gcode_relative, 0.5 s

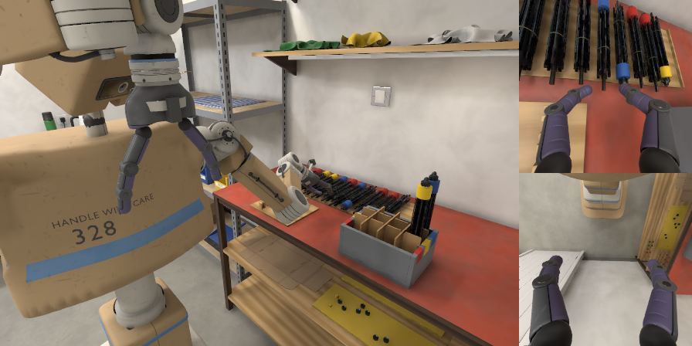R 283 33 1269, 0 0 -100, 0 100 0, 126, tips 0 -74 146, 0 74 147. L 12 800 887, 26 67 -69, 93 1 36, 40, tips 0 29 146, 0 -28 146. Base. Camera 661 -126 1447, -70 60 -39, 67 74 -4

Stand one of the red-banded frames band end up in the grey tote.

T1 G91 G1 X-0.2 Y-0.5 Z-0.1
T2 G91 G1 X0.2 Y-0.1 Z0.6 A-0.1 B-0.2 C-0.1 S40.2
M100 (base) -13.0 13.1 0.0
